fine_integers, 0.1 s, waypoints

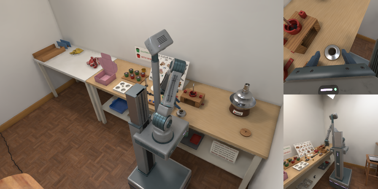R -5 370 888, 52 33 -79, 53 -85 0, 73. Base. Camera 560 -749 2069, -51 58 -64, 80 59 -10
-456,36998,88779,-27012,-7750,-9281,7303,0,0,0

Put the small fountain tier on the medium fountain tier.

-1258,36401,86779,-26946,-8027,-9114,7303,33,1,-8
